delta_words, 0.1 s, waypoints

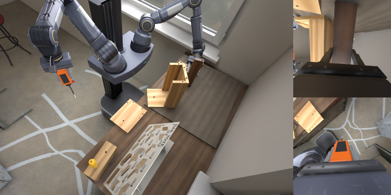R -329 614 481, 0 100 0, -92 0 -38, 42. L 396 820 738, -29 25 -92, 95 0 -30, 60. Base. Camera 970, 8 84 53, 100 -9 0

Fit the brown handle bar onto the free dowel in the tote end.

R up 1 tipright 1 close 10 L down 2 tipaway 0 close 10 B500500500
